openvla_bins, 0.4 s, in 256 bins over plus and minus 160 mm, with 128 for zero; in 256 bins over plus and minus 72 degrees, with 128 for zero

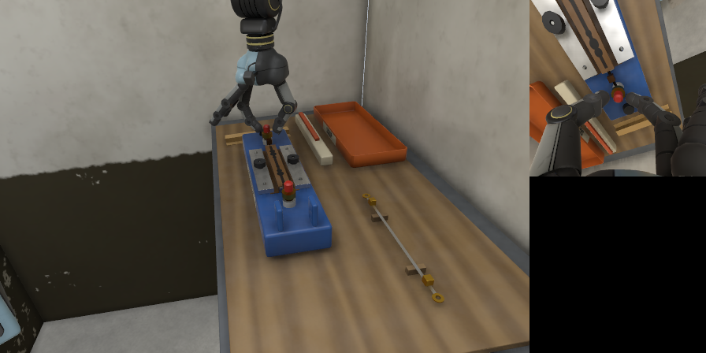R 5 -126 884, 8 86 51, -94 -11 33, 26, tips 0 -26 176, 30 124 157, 0 23 178, -30 124 157. Camera 455, -7 -86 -50

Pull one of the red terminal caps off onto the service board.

128 128 128 128 128 128 30 128 132 128 128 128 128 128 123 128 128 128 128
